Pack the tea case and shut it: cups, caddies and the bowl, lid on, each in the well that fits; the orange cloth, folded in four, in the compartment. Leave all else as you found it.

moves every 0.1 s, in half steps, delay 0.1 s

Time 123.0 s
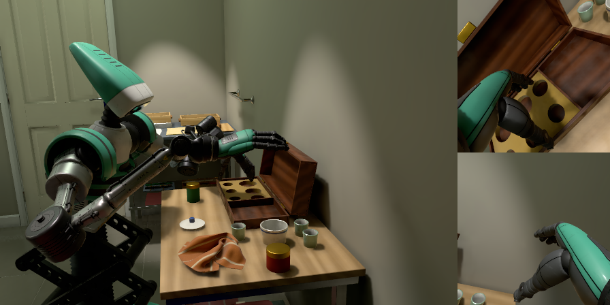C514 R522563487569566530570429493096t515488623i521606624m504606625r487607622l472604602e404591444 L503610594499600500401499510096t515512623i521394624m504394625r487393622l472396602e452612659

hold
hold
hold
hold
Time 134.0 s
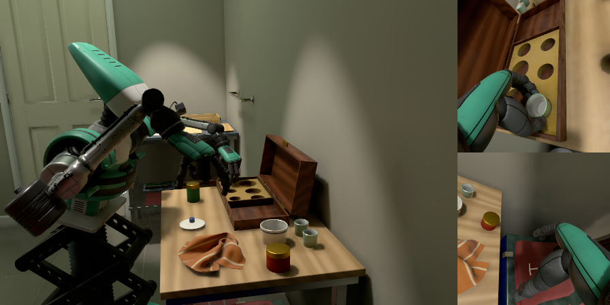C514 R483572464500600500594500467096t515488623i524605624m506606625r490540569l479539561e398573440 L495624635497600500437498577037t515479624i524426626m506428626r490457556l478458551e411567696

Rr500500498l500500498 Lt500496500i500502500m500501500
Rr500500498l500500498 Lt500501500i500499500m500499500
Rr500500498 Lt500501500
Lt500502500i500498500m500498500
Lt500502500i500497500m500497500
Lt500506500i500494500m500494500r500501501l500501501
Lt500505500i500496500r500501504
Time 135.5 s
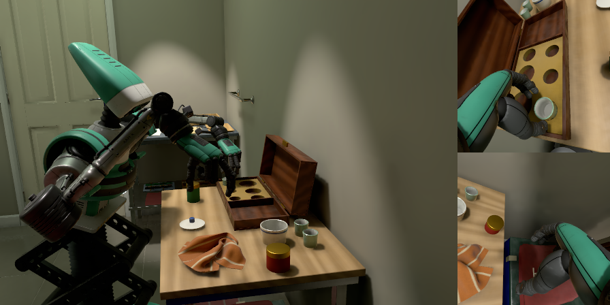C514 R489576469500600500595500468079t515499624i524591626m506595625r490540566l479539560e407579442 L496614635497600500437498577051t515486625i524420626m506420626r490459565l478461559e411566696

R577542570t500504500i500497500m500495500 L507464530500470500500
R579544571500496500500i500499500m500499500 L509476536500466500500
R577544570500494500500t500508500i500496500m500496500r500501499l500500499 L511480541500464500500
R578544568t500501500i500499500m500498500r500501500l500501500 L513482547500462500500
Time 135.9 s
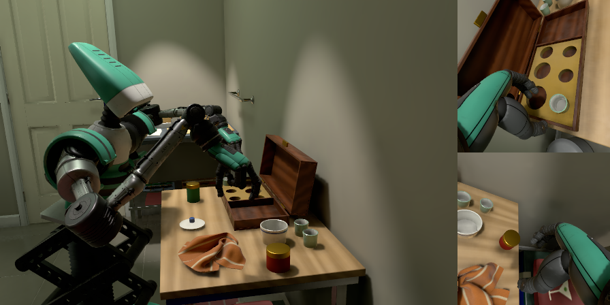C514 R508586486499600500596501472066t515505625i524586626m506588625r490540566l479539560e430587453 L498604643497600499422498562051t515486625i524420626m506420626r490459566l478461559e406563696

R578544568501496498500t500504500i500498500m500497500 L513484547501462498500e478492500
R579544571501494498500t500499500i500501500m500499500 L512484548501462498500e482496500
R579544571 L512484548501464498500
R578542568499496497500l500499500 L512484548503464499500
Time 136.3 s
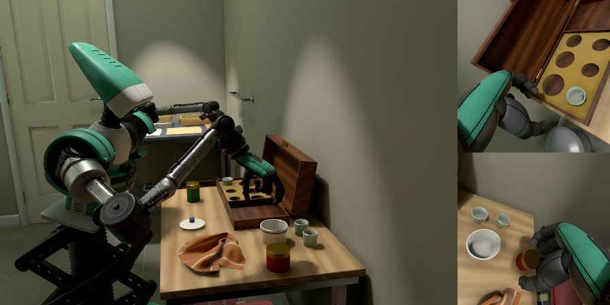C514 R525595502499600500597501476061t515509625i524584626m506585625r490541566l479540560e443590465 L500600653499600499407499537051t515486625i524420626m506420626r490459566l478461559e401562696

R578544568499496497500i500501500 L512484548502462501500
R580544569502496496500 L512482548500462500500
R578546568502494496500 L512484548501464498500
R573542564 L512484548503464499500
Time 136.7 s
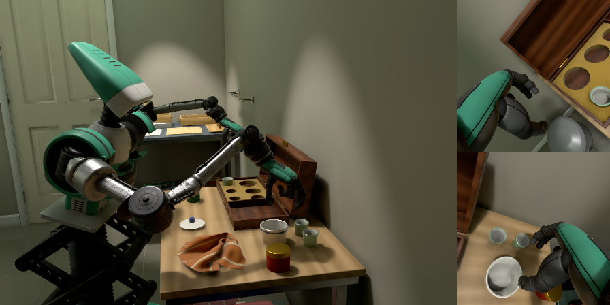C514 R542605518499600500598501479062t515508625i524585626m506585625r490541566l478539560e453590481 L503597664499600499400499509051t515486625i524420626m506420626r490459566l478461559e400560696

R564540555501496498500 L513484547503464499500
R544538538 L511486541501466498500
R524536519 L508488533501472498500
R509522504 L506490523500480500500
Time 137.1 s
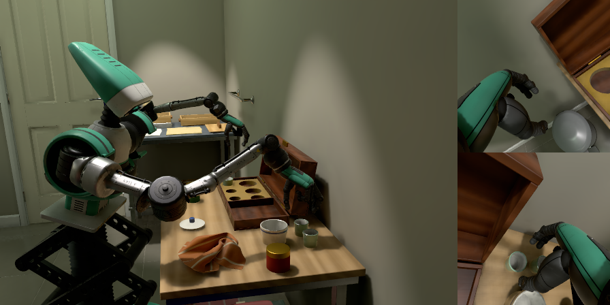C514 R553613528499600500598501482062t515508625i524585626m506585625r490541566l478539560e458590492 L505594674500600499401500483051t515486625i524420626m506420626r490459566l478461559e401560696

L502494514502488501500
L501496507
hold
L500500500500500500500
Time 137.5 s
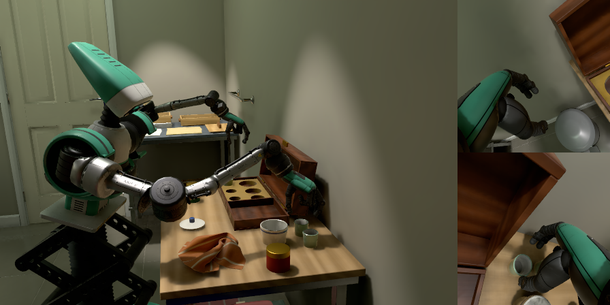C514 R554615529500600500598500482062t515508625i524585626m506585625r490541566l478539560e458591492 L506592677500600500403500476051t515486625i524420626m506420626r490459566l478461559e402561696

hold
R500502500t500502500i500498500m500497500
R496520500i500499500m500499500e496506489
R492538498t500507500i500497500m500497500r500500498l501501499
R495542497t500503500i500497500r500499500l501500500
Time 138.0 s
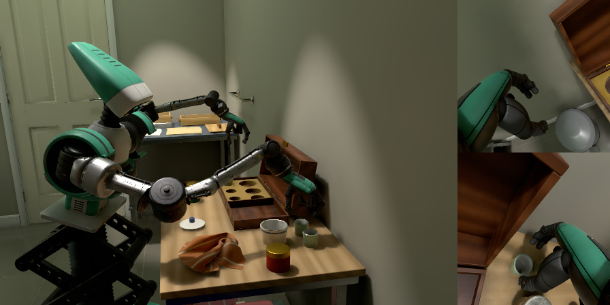C514 R553618529500600500598500482059t515510625i524584626m506584625r490541566l478539560e457592490 L506593677500600500403500476051t515486625i524420626m506420626r490459566l478461559e402561696

R498536499t500504500m500497500r500500499l500500499
R499524502t499500500r500500501l500500501
Rt500506500i500494500m500493500
Rt500511500i500488500m500488500
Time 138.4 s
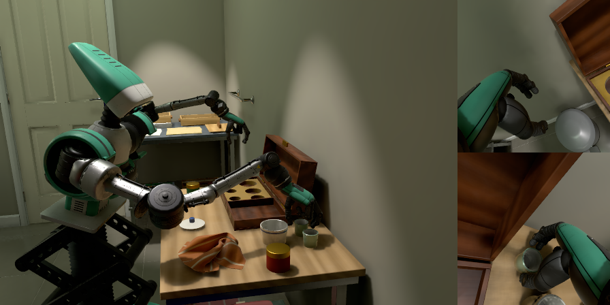C514 R553625529500600500598500482053t515514625i524581626m506581625r490540566l479539560e456595490 L506593677500600500403500476051t515486625i524420626m506420626r490459566l478461559e402561696

Ri500488500m500488500
Rt500503500i500496500m500499500
Rt500505498m500499498r500500499l500500499
Rt501511497i499498499m500497498r500500497l500500497
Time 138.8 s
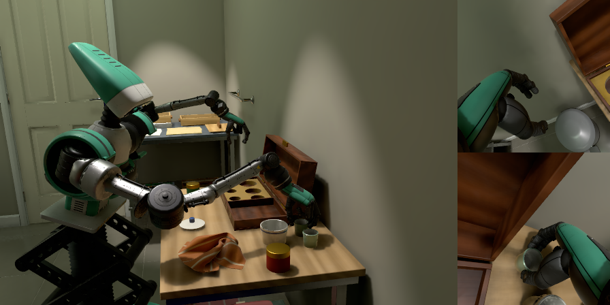C514 R553625529500600500598500482039t515519625i524572626m506573626r490541566l479539560e456595490 L506593677500600500403500476051t515486625i524420626m506420626r490459566l478461559e402561696

R498494499t501514497i499495499m500494498l501500497
R498472499t501512498r500500497
R500444500t500513498i499492498m500491498r500500497l501501497
R496422500
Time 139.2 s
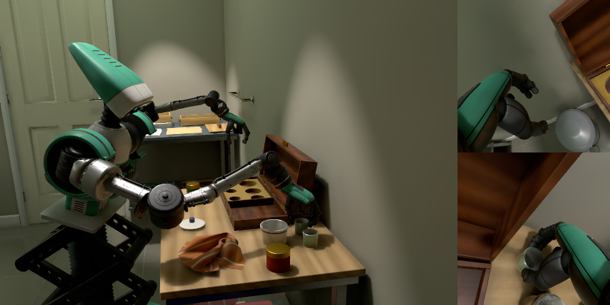C514 R553623528500600500598500482037t516521624i524573626m506574625r490540563l479539557e457594490 L506593677500600500403500476051t515486625i524420626m506420626r490459566l478461559e402561696

R489418499500498500500r500500497
R478434496500488500500t501514497i500494499r500500497l500500498
R463460493500478500500
R453480492500468500500t501515497r500501497l500500498
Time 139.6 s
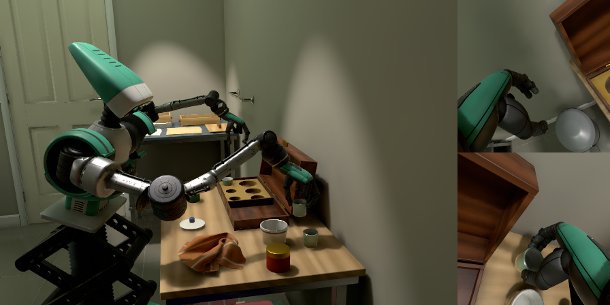C514 R550606528500600500599500488037t515520624i524572625m506573625r490540560l479540554e457589486 L506593677500600500403500476051t515486625i524420626m506420626r490459566l478461559e402561696

R448492492499464502500e471512450
R445500497499462502500i499494499l500501498e469512451
R444502505500460500500
R442504522502460501500r499501499
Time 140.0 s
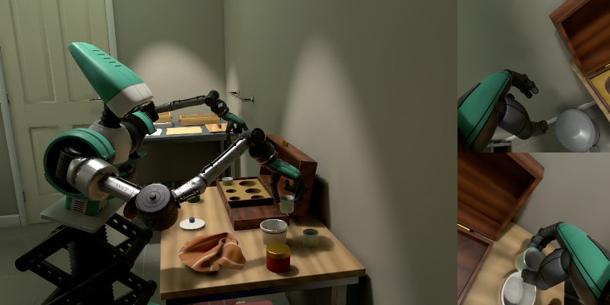C514 R538605527501600499599500514037t515521624i524572625m506573625r490541557l479541552e450592476 L506593677500600500403500476051t515486625i524420626m506420626r490459566l478461559e402561696

R442504545501462503500
R446504576501466503500
R452502601502470501500
R456500614500470500500
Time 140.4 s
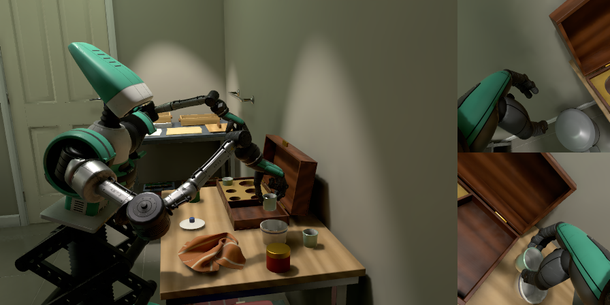C514 R526606539500600500591500540037t515521624i524572625m506573625r490542557l478541551e450595477 L506593677500600500403500476051t515486625i524420626m506420626r490459566l478461559e402561696

R458500615500472500500
R460500616502472501500
R461500614502472501500
R461500614500474500500
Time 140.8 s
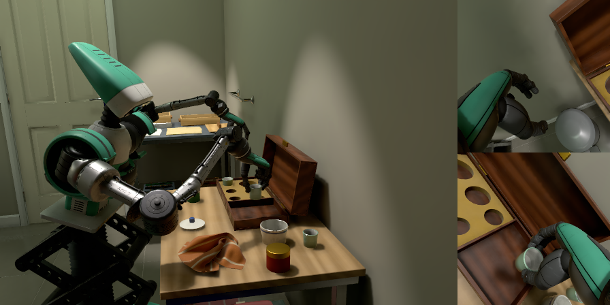C514 R517606564500600500581500559037t515521624i524572625m506573625r490542557l478541551e455596489 L506593677500600500403500476051t515486625i524420626m506420626r490459566l478461559e402561696

R461500614500474500500e524490564
R460500616502472501500
R461498614502472501500
R461500614502474501500
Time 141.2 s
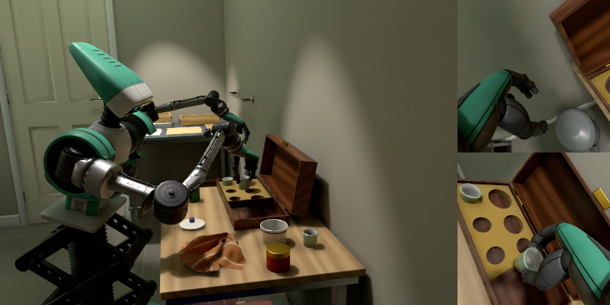C514 R508606590500600500567501575037t515521624i524572625m506573625r490542557l478541551e460594504 L506593677500600500403500476051t515486625i524420626m506420626r490459566l478461559e402561696

R463500609501474498500
R469512589501478498500e509478549
R477526564503486499500e507472521
R488536532502494501500e504482500
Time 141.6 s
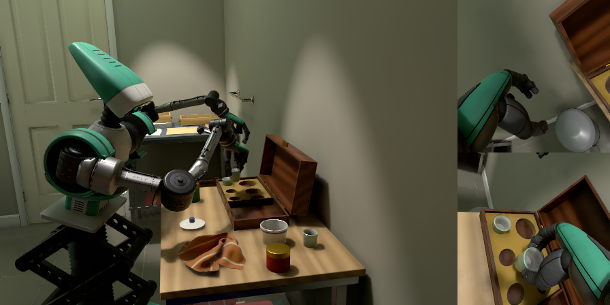C514 R500608611500600499552501585037t515521624i524572625m506573625r490542557l478541551e462590516 L506593677500600500403500476051t515486625i524420626m506420626r490459566l478461559e402561696

R496540507502498501500e503492486
R501528498e501500485
R501508498
hold
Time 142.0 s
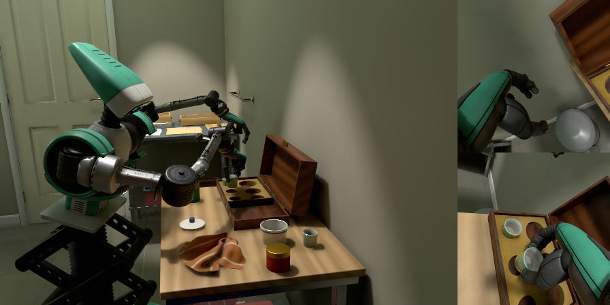C514 R500615614500600500551500586037t515521624i524572625m506573625r490542557l478541551e462589514 L506593677500600500403500476051t515486625i524420626m506420626r490459566l478461559e402561696

Rt502514497r500501499l500501499
R499500497
R495510497
R491518496
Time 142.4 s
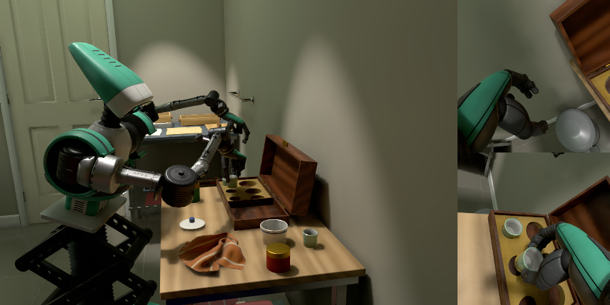C514 R499616613500600500551500586037t516521624i524572625m506573625r490543556l478542551e462589514 L506593677500600500403500476051t515486625i524420626m506420626r490459566l478461559e402561696

R493524496
R496526498
R498526499
R500524500
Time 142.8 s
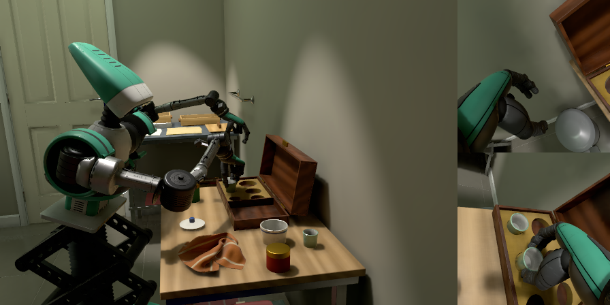C514 R498621613500600500551500586037t516521624i524572625m506573625r490543556l478542550e461593513 L506593677500600500403500476051t515486625i524420626m506420626r490459566l478461559e402561696

R500514500
hold
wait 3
R500500500t500507499i499497499m500496499
Rt501500500i500499500m500499500
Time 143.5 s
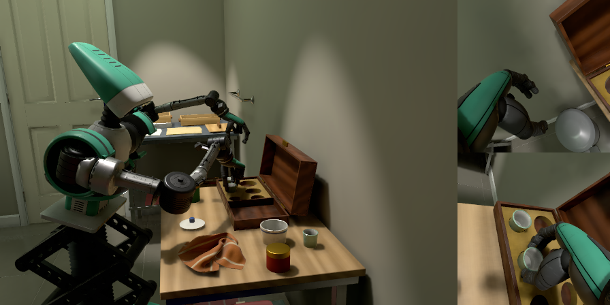C514 R498623613500600500551500586037t516521624i524572625m506573625r490543556l478542550e461593513 L506593677500600500403500476051t515486625i524420626m506420626r490459566l478461559e402561696

Rt500499500i500501500m500501500
Rt500499500i500502500m500502500
Rt500499500i500503500m500503500
Rt500498500i500503500m500503500
Rt499495500i500505500m500505500r500499504l500498503
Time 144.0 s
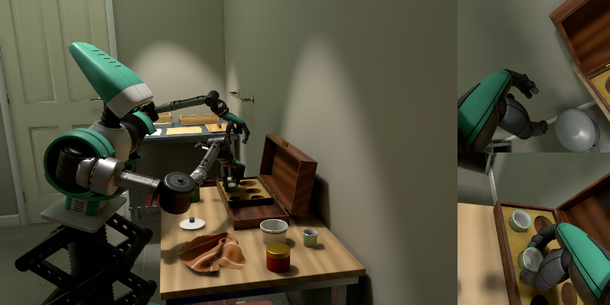C514 R498623613500600500551500586043t516518624i524575625m506576625r490543556l478542550e461594513 L506593677500600500403500476051t515486625i524420626m506420626r490459566l478461559e402561696

Rl500499503
Rt499497500r500498507l501498506
Rl501499503
R498484499i500501500r500500504
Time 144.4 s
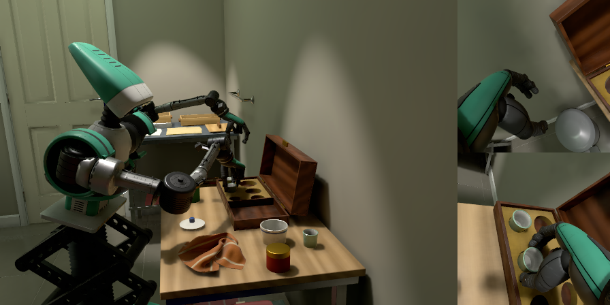C514 R498623613500600500551500586051t515514624i524579625m506580625r490541562l478540556e461594513 L506593677500600500403500476051t515486625i524420626m506420626r490459566l478461559e402561696

R498458499r500500502l500500502
R504442487500502500500t500495500i500506500m500505500r500500502
R513440460500504500500
R525456428500508500500t500495500r500500502l500500502e500480446
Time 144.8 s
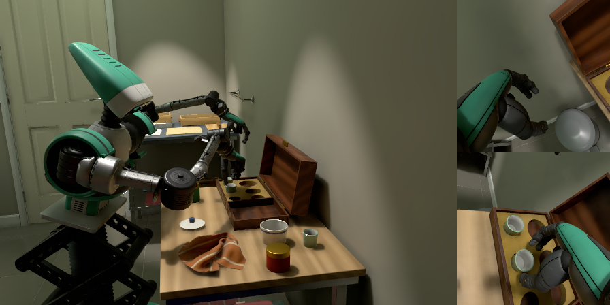C514 R499613609500600500552500585058t515511624i524584625m506583625r490541565l478540558e462589510 L506593677500600500403500476051t515486625i524420626m506420626r490459566l478461559e402561696

R534480401500514500500m500502500
R538496389500516500500
R538504385499514502500l501500501
R538502385497514501500r500499500
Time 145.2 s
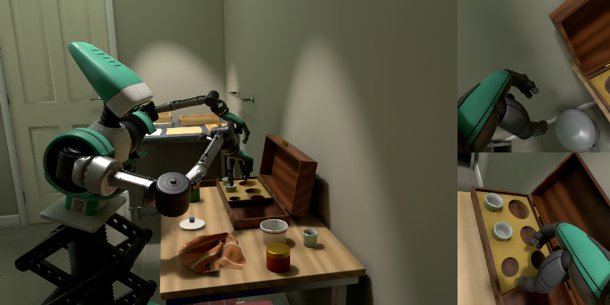C514 R508611586500600501561500579062t515508624i524585625m506585625r490541566l478540559e459590493 L506593677500600500403500476051t515486625i524420626m506420626r490459566l478461559e402561696

R538502385498514499500
R539502386500516500500e471498429
R539502387499516502500
R539500387499514502500
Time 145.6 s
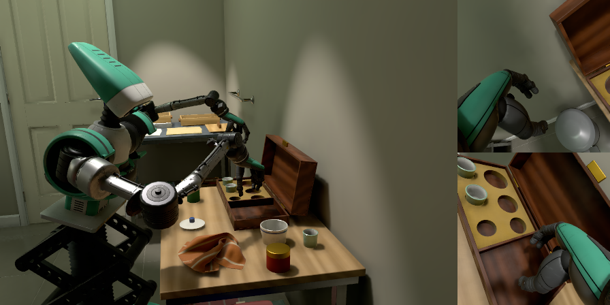C514 R516611561500600500570500572062t515508624i524585625m506585625r490540566l479540560e452590478 L506593677500600500403500476051t515486625i524420626m506420626r490459566l478461559e402561696

R537502386500514500500
R538502385498516499500
R541502386498516499500
R546502395500516500500
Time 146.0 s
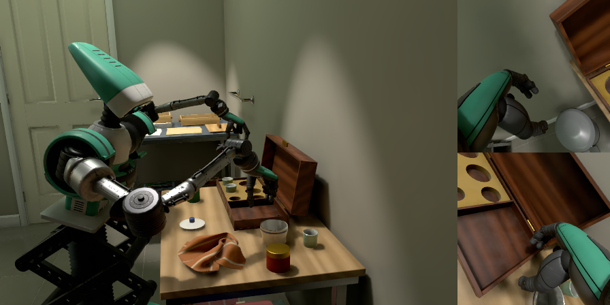C514 R525612536500600500578500563062t515508624i524585625m506585625r490540566l479540560e446590468 L506592677500600500403500476051t515486625i524420626m506420626r490459566l478461559e402561696

R551502407500520500500
R552502428498526499500e500484496
R547500450498534499500
R545498464498538499500
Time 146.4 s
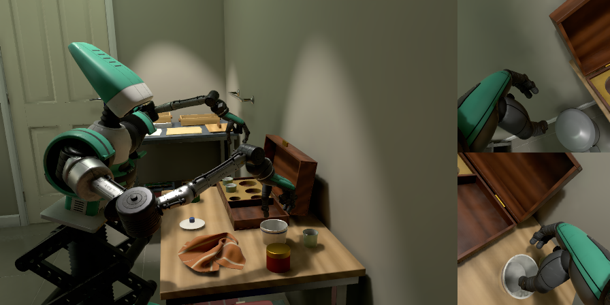C514 R536612520500600500588500547062t515508624i524585625m506585625r490540566l479540560e445587467 L506592677500600500403500476051t515486625i524420626m506420626r490459566l478461559e402561696

R547500472500538500500
R550500476500538500500 L500498500
R552500477498538499500
R548500479498536499500
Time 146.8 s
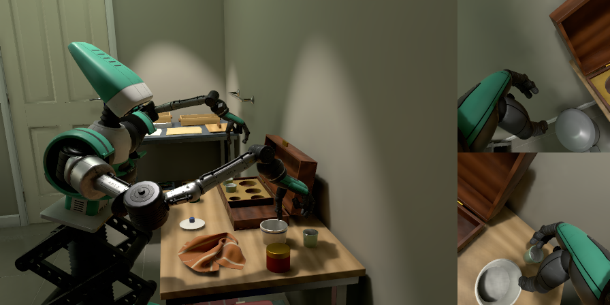C514 R547612514499600500598501520062t515508624i524585625m506585625r490540566l479540560e450585472 L506592677500600500403500476051t515486625i524420626m506420626r490459566l478461559e402561696

R542502483499534497500
R533508487499528497500
R524516492498516499500
R516516495498508499500
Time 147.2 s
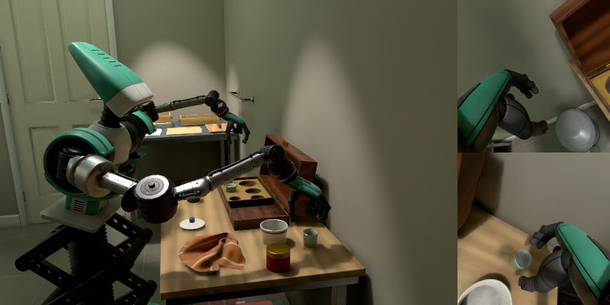C514 R554614511500600500600500501062t515508624i524585625m506585625r490540566l479540560e453584477 L506592677500600500403500476051t515486625i524420626m506420626r490459566l478461559e402561696

R507508499
hold
hold
hold
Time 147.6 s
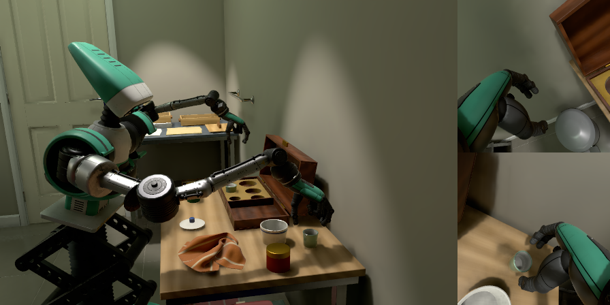C514 R556615510500600500600500499062t515508624i524585625m506585625r490540566l479540560e454584478 L506592677500600500403500476051t515486625i524420626m506420626r490459566l478461559e402561696

hold
R502520501t500503500i500497500m500497500
R505540503i500498500m500498500
R505546503t500508500i499496500m500496500r500501498l500500498
R502538501t500504500i500496500m500496500r500501500l500499500
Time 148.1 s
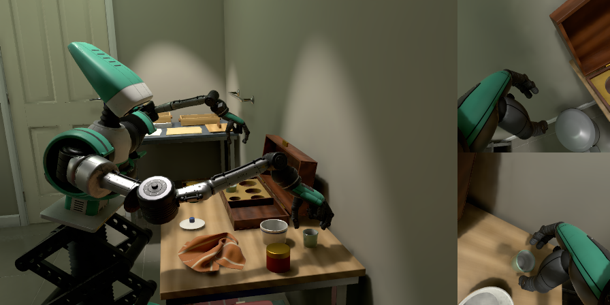C514 R557621511500600499600500499058t515510624i524583625m506583625r490540566l479540560e454587479 L506592677500600500403500476051t515486625i524420626m506420626r490459566l478461559e402561696

R498522499t500508500i500491500m500491500
Rt500511500i500488500m500488500r500500501
R500498500i500488500m500488500
Rt500509500i500495500m500495500
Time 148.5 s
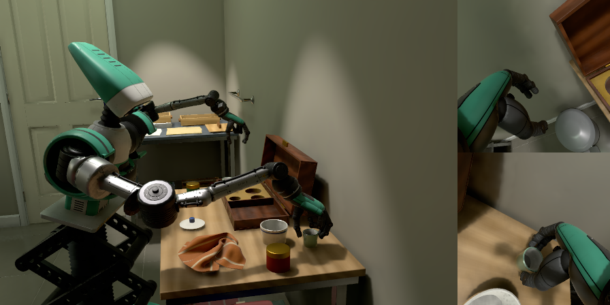C514 R557625511500600500600500499039t515519625i524573625m506574626r490541566l479539560e453589479 L506592677500600500403500476051t515486625i524420626m506420626r490459566l478461559e402561696

Rt500503499i500500499m500499499
Rt501510498i499498499m500497498r500500497l500501498
Rt501515496i499495498m500494497l501500497
R500494500t501514497i499494499m500493498r500500497l501501497
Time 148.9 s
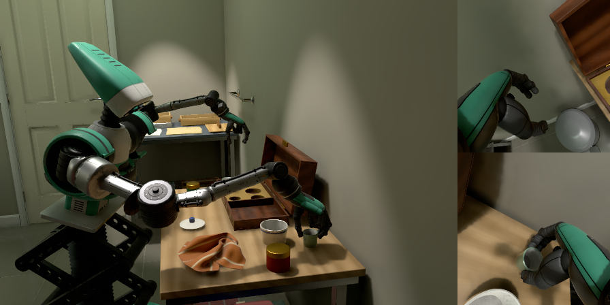C514 R557625511500600500600500499038t515520625i524573625m506573625r490541565l478539559e453589479 L506592677500600500403500476051t515486625i524420626m506420626r490459566l478461559e402561696

R500472500t501514497i499492499m500491498r500500497l501501497
R500448500r500500497e504474496
R495428502l500500498
R492422503502498501500r500500497l500500498
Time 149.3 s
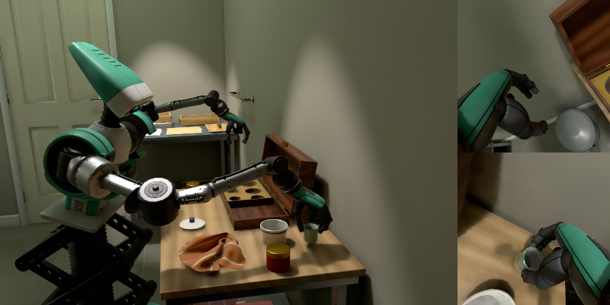C514 R557618511500600500600500499037t516521624i524572625m506573625r490540561l479540555e454584479 L506593677500600500403500476051t515486625i524420626m506420626r490459566l478461559e402561696

R478432509502490501500
R460452518500482500500r500501497l500501498
R444476523500472500500
R432492529500466500500
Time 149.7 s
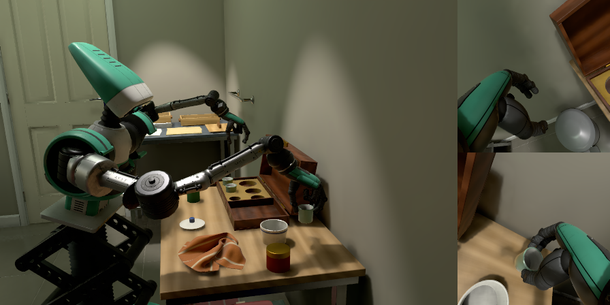C514 R550605514501600500600499508037t516520624i524572625m506573625r490541558l479540553e452582474 L506592677500600500403500476051t515486625i524420626m506420626r490459566l478461559e402561696

R427502535500464500500r500501498l500501498e469514460
R429504543499464502500e471510468
R431504557501464503500
R435504572501466503500r499501499
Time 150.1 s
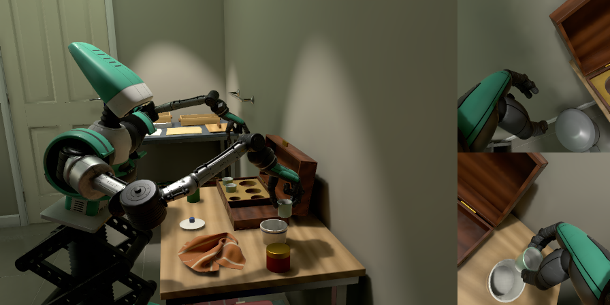C514 R535605522501600499594499534037t516520624i524572625m506573625r490542556l478542551e446585467 L506592677500600500403500476051t515486625i524420626m506420626r490459566l478461559e402561696

R442504589502468501500
R449502602502470501500
R454500609501472503500
R457502608499472502500
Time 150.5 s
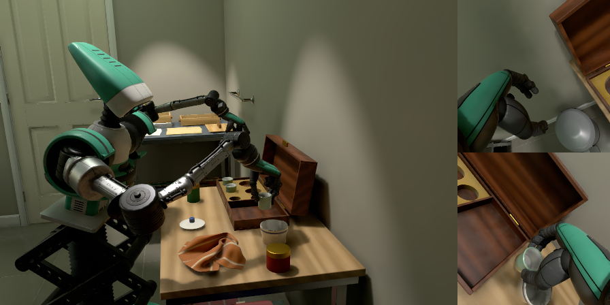C514 R524605539501600500585499553037t516520624i524572625m506573625r490543556l478542551e447587469 L506592677500600500403500476051t515486625i524420626m506420626r490459566l478461559e402561696

R457500608500472500500e529500541
R457500608502472501500e529498546
R458498606502472501500e529500553
R458500606500474500500e527500558
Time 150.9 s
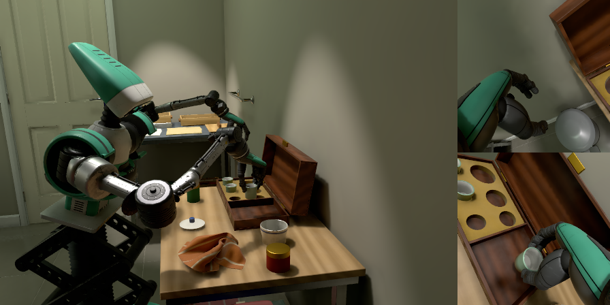C514 R513606565500600500570500572037t516520624i524572625m506573625r490543556l478542551e455588482 L506592677500600500403500476051t515486625i524420626m506420626r490459566l478461559e402561696

R458500606501474498500e525500562
R461500601503474499500e523500561
R470514579502480501500
R479528552502486501500
